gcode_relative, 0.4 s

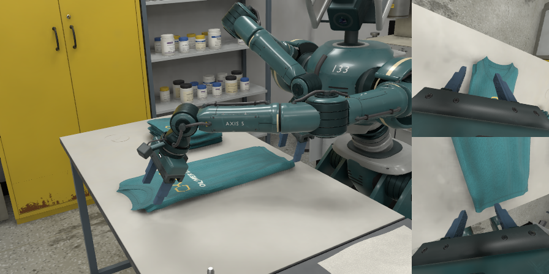R 261 26 864, 0 -29 -96, -1 -96 29, 62. L 681 39 864, 33 -33 -88, 1 -93 36, 62. Base. Camera 962 920 1348, -41 -84 -36, -89 46 -5

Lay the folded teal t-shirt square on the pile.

T1 G91 G1 X3.6 Y-0.4 Z38.7 A5.4 B0.3 C-3.5 S62.4
T2 G91 G1 X-9.6 Y8.2 Z38.6 A4.8 B1.0 C-5.2 S62.5
